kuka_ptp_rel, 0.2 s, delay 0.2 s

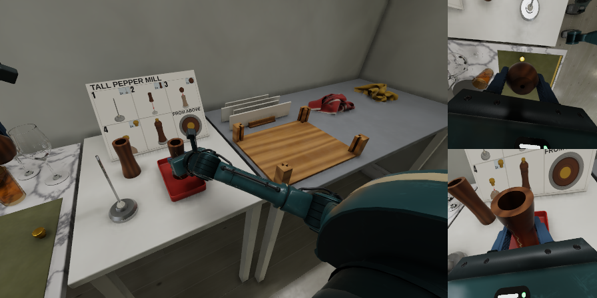R joints 30 34 -38 99 5 -50 44, 626 -205 78, 89 7 -44, 8 -100 0, 45. L joints 102 14 -83 44 -89 105 105, 606 157 277, -1 1 -100, -96 26 1, 57. Torso joints 328. Base. Camera 102 -48 510, 67 -44 -60, -55 -83 0

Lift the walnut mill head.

R: PTP_REL {A1 -0.12, A2 0.03, A3 0.05, A4 0.14, A5 -0.10, A6 0.05, A7 0.08}
R: GRIP(78.3)
L: PTP_REL {A1 0.01, A2 0.07, A3 0.02, A4 0.13, A5 0.01, A6 0.01, A7 0.07}
L: GRIP(47.6)
